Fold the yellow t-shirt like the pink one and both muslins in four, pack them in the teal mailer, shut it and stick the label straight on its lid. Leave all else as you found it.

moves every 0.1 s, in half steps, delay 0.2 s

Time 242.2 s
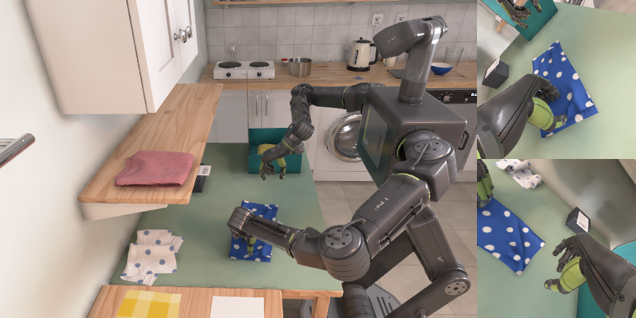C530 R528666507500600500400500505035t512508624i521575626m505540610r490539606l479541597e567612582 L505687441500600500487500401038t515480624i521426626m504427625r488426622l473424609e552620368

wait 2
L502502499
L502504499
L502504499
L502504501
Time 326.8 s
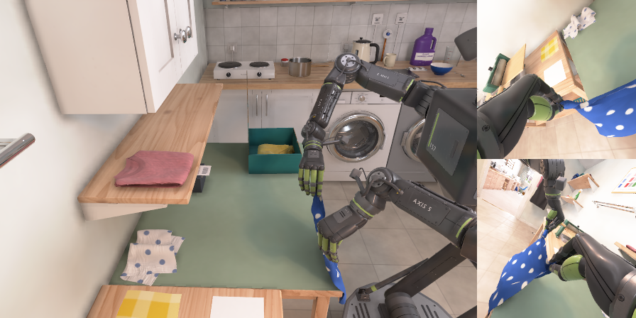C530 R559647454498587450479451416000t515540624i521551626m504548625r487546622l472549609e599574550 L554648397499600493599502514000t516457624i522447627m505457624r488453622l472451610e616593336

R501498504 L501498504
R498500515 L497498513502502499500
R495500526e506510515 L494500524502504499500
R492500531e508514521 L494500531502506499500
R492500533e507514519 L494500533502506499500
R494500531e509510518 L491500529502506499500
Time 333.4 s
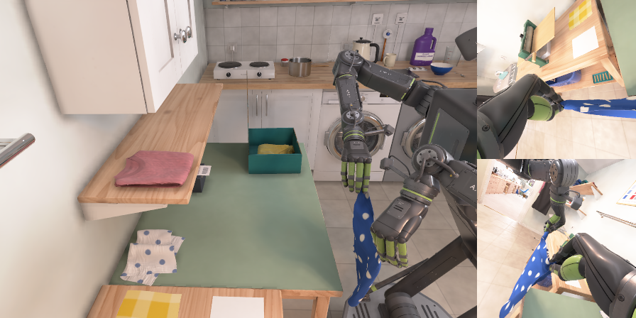C530 R584629431499587450479451415000t515540624i521551626m504548625r487546622l472549609e598571547 L579631374513598482591495542000t516457624i522447627m505457624r488453622l472451610e633588327

R505550488 L507550486500502500500
R501554496 L503552495502502499500
R498556501 L502554499502502499500
R498556501 L500554500502502499500
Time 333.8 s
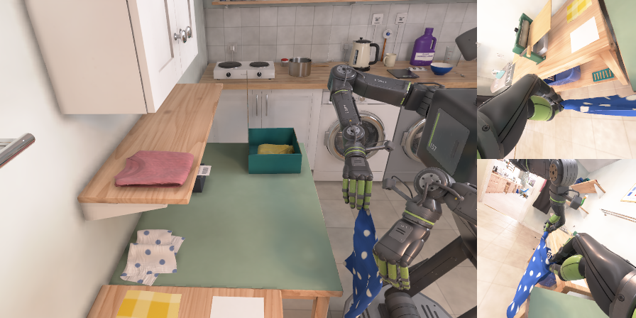C530 R585640427499586450480450416000t515540624i521551626m504548625r487546622l472549609e593583543 L580642369513598483591495541000t516457624i522447627m505457624r488453622l472451610e640593325

R500556500 L501554498502502501500
R502556499502502499500 L501552498502502501500
R502556499 L502552499502502499500
R501552502 L502550499502502499500
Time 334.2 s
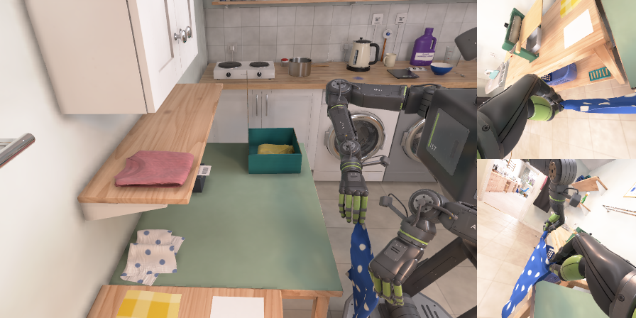C530 R585652426499586449480450416000t515540624i521551626m504548625r487546622l472549609e592596543 L580654369513598484592494540000t516457624i522447627m505457624r488453622l472451610e641595325

R501532502 L502530499
hold
hold
hold
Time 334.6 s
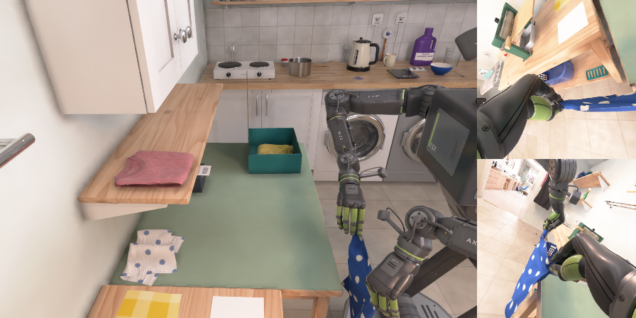C530 R585661426498587450479451416000t515540624i521551626m504548625r487546622l472549609e593606542 L579663369514598485592493538000t516457624i522447627m505457624r488453622l472451610e641597325

hold
hold
hold
hold
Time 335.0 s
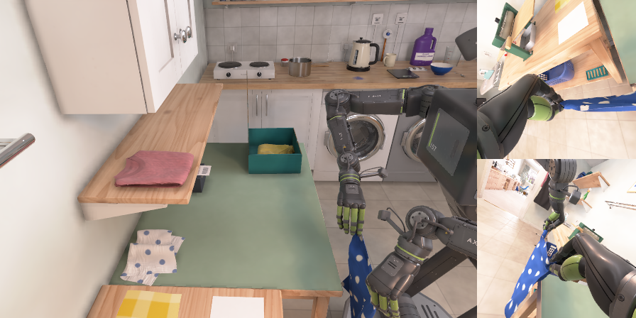C530 R585661426498587450479451416000t515540624i521551626m504548625r487546622l472549609e592606542 L580663368513598485592493538000t516457624i522447627m505457624r488453622l472451610e641597325

hold
R490498503 L488498503501502502500
R478498502 L476498504
R472500503 L472500503501504502500e478494504
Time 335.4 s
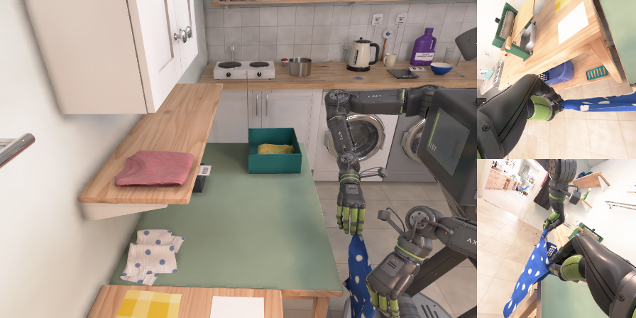C530 R584661426498587450479451416000t515540624i521551626m504548625r487546622l472549609e592606542 L579663369513598485592493538000t516457624i522447627m505457624r488453622l472451610e641597325

R472500503 L471500502501504504500
R472498503 L471498502501504504500
R472498503501500502500 L472500503
R474500503 L474500503501502504500
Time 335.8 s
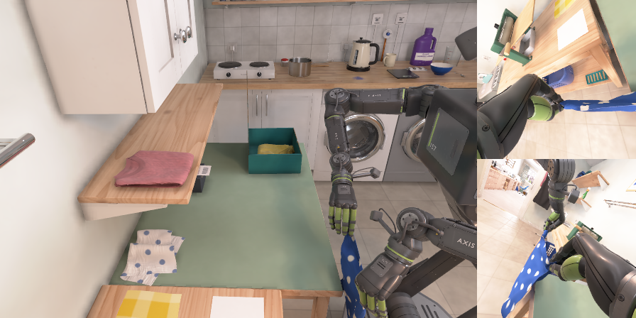C530 R578662426498587450479451415000t515540624i521551626m504548625r487546622l472549609e592604541 L572663369511598486593495536000t516457624i522447627m505457624r488453622l472451610e638596326

R474500503 L474498503501504504500
R474498503 L471498502499504502500
R474498503 L472500503499504502500
R472500503 L472500503501502504500
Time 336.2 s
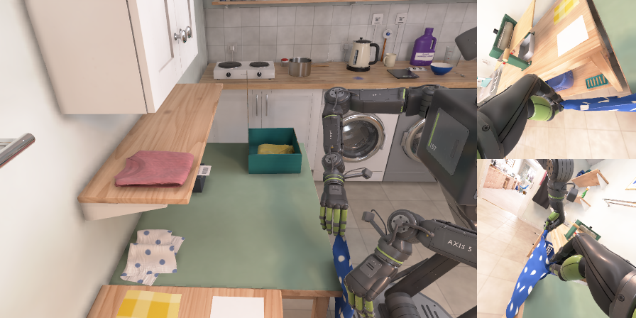C530 R572662426498587450479451415000t515540624i521551626m504548625r487546622l472549609e591603539 L566663369509599486594496533000t516457624i522447627m505457624r488453622l472451610e634596327

R474500505 L474498503501502504500
R480500510 L478498510501504504500
R486500516 L484498517503504503500
R490500525 L490498525503504503500
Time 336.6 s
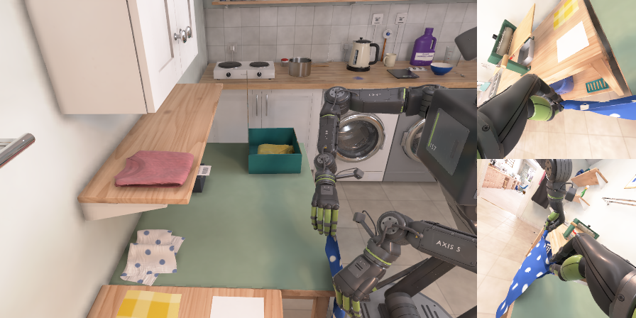C530 R565662426498587450479451415000t515540624i521551626m504548625r487546622l472549609e590602537 L559664369507599486595498531000t516457624i522447627m505457624r488453622l472451610e631596328

R494500533 L496500530504504501500
R499498534 L498500532504506501500e481494507
R501498533 L498498532
R503498532 L502496531502504501500
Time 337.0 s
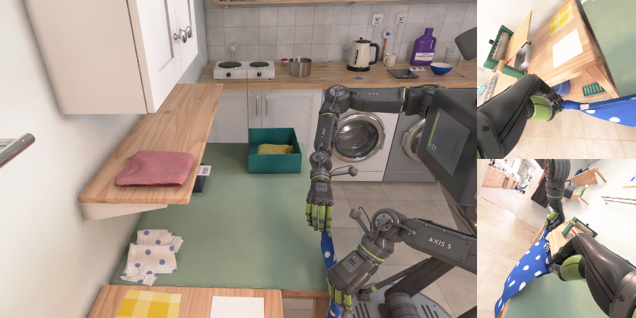C530 R563663432498587450479451415000t515540624i521551626m504548625r487546622l472549609e591601540 L557664375505599489596498528000t516457624i522447627m505457624r488453622l472451610e627597330

R503498532 L505498532502504501500
R503498532 L503498532502504501500
R503498532500498500500 L503498532501504502500
R503498532 L505498532501504502500
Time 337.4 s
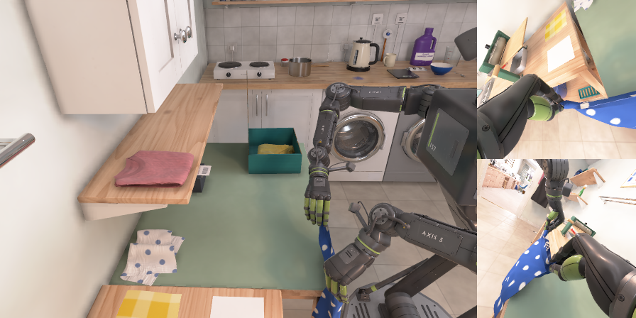C530 R563663438498587450479451415000t515540624i521551626m504548625r487546622l472549609e593600545 L557664381504599491597499525000t516457624i522447627m505457624r488453622l472451610e624596331

R503500532i497476488 L505498532502504501500
R505498532 L503496532502504499500
R505498532 L503496532500504500500
R503498532m501490495 L503496534501504502500
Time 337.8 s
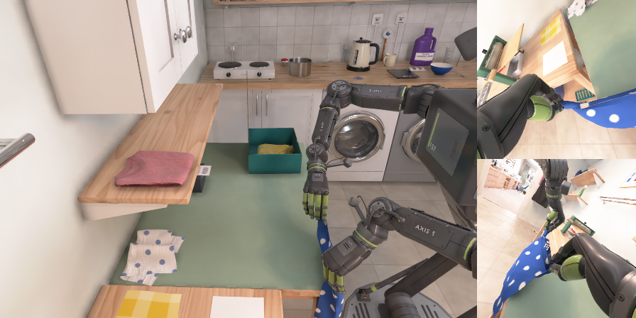C530 R563663445498587450480451415000t515541624i522552626m504548625r487546622l472549609e596599550 L557665388503600492598499522000t516457624i522447627m505457624r488453622l472451610e620597333

R503498534 L505498532502504501500
R503498532t505537479 L505498532502506501500
R503500532m500490494 L505498532
R503498532 L503498532501504502500e474496519
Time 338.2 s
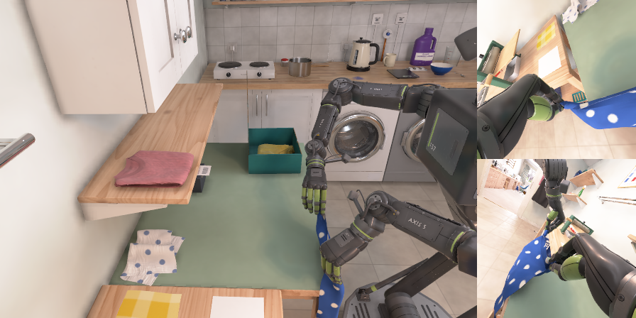C530 R563663452498587450480451415000t516542624i523552626m505548625r487546622l472549609e599599555 L557664395502600493598499519000t516457624i522447627m505457624r488453622l472451610e616597336

R503498532 L503498532501504502500
R505498532 L503496532502504499500
R505498532 L504496530502504499500
R503498532 L504498530501504502500
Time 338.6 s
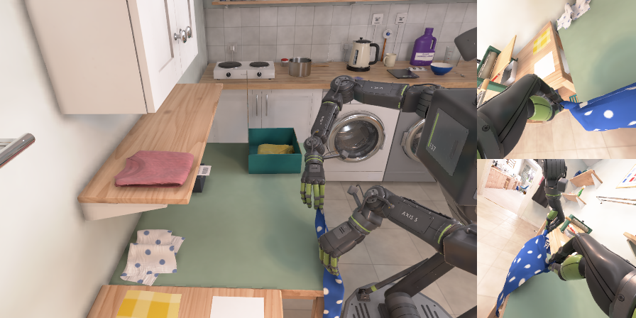C530 R563663459498587450480451415000t516542624i523552626m508549625r487546622l472549609e602598559 L557664402501600493599500516000t516457624i522447627m505457624r488453622l472451610e611597339

R503498532 L504498530501504502500
R503498532 L503498532502506501500
R502498531 L503498532
R502500531 L504498530501504502500
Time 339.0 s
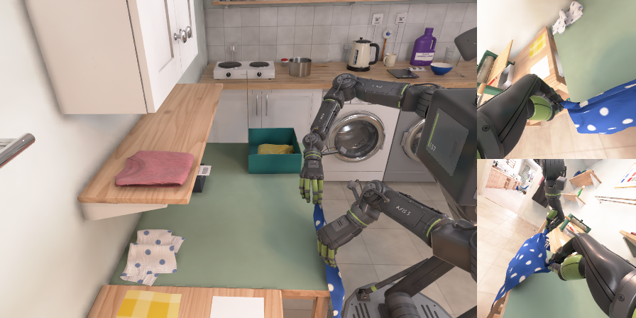C530 R564663466498587450480451415000t516542624i523552626m508549625r487546622l472549609e605597563 L558664408500600494599501513000t516457624i522447627m505457624r488453622l472451610e607598343

R504500530 L503498528501504502500
R503498520 L503498518
hold
L502498499
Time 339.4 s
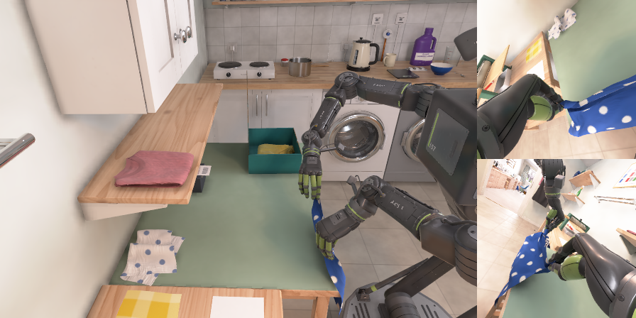C530 R564663472498587450480451415000t516542624i523552626m508549625r487546622l472549609e608596567 L558664415499600495600501510000t516457624i522447627m505457624r488453622l472451610e603599346

hold
hold
hold
hold
